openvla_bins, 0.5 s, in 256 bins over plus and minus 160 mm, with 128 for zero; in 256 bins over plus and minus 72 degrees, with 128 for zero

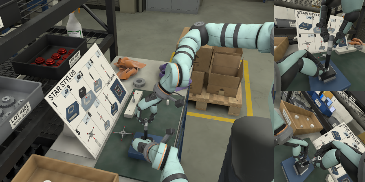R 35 105 921, 3 81 59, -100 5 -2, 10, tips 12 29 104, 20 51 105, 6 52 105. L 29 188 962, 21 11 97, 96 15 -23, 0, tips 15 -32 105, 14 -46 105, 5 -37 61. Base. Camera 1649, -2 -81 -59

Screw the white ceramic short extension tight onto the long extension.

128 127 130 126 42 65 55 129 126 128 128 128 128 128 129 128 128 128 128 128 128 128 0 128 128 128 128 128 128 128 128 128 128 128 128
